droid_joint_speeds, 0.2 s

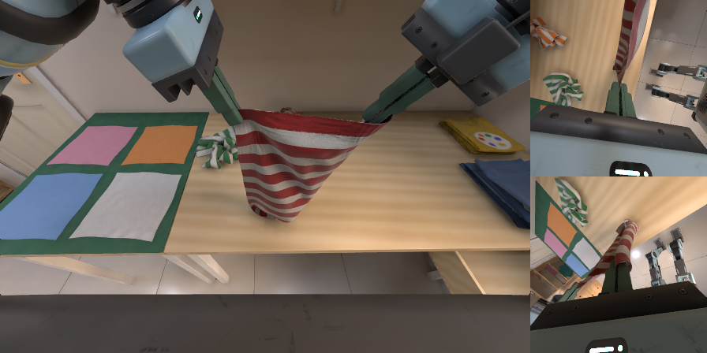R joints 142 54 -80 118 119 -82 98, 413 -155 1164, 16 42 -89, -43 -78 -45, 2. L joints 124 26 -57 111 102 -101 -2, 414 45 1164, 15 -34 -93, -99 0 -16, 2. Torso joints 405. Base. Head 0 52. Camera 190 0 1304, 62 0 -78, 0 -100 0

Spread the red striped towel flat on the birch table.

[0.04, 0.02, -0.05, -0.01, 0.03, 0.02, 0.66, 1.00, 0.00, 0.00, 0.00, 0.00, 0.00, 0.00, 0.00, 0.98, 0.000, 0.000, 0.000, 0.00, 0.00, 0.00]
